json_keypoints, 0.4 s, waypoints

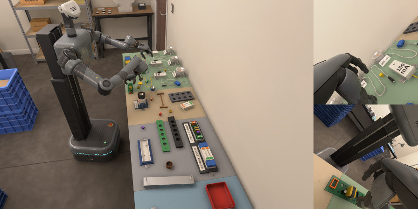R 423 28 75, -7 31 -95, -100 -1 7, 24, tips 16 18 123, 26 74 125, 6 44 75, -13 40 67. L 544 348 153, 34 9 -94, -94 2 -34, 38, tips 17 -9 124, 27 -84 125, 6 -43 75, -13 -40 67. Base. Camera 733 -1358 1050, -5 75 -65, 100 7 0
{"right": {"points": [430.9, -9.2, 188.6, 444.9, 28.4, 73.4, 400.7, 28.2, 76.4], "thumb": [16.3, 18.2, 123.4], "index": [26.0, 74.2, 124.9], "middle": [5.6, 43.9, 75.3], "ring": [-13.1, 40.2, 66.5]}, "left": {"points": [502.7, 338.2, 265.6, 516.9, 348.9, 143.4, 571.1, 348.0, 163.3], "thumb": [17.0, -9.2, 123.6], "index": [26.9, -83.6, 124.7], "middle": [5.6, -43.3, 74.8], "ring": [-13.1, -40.4, 67.1]}, "base": [0.0, 0.0, 0.000]}

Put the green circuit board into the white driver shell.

{"right": {"points": [430.9, -8.8, 184.2, 443.6, 28.8, 69.1, 402.4, 28.6, 71.9], "thumb": [17.3, 21.2, 123.5], "index": [26.0, 71.2, 124.9], "middle": [5.6, 44.6, 75.0], "ring": [-13.1, 40.2, 65.8]}, "left": {"points": [502.7, 338.1, 265.7, 516.9, 348.8, 143.6, 571.1, 347.9, 163.4], "thumb": [17.1, -9.1, 123.6], "index": [27.5, -83.7, 124.7], "ring": [-13.1, -40.4, 67.2]}}
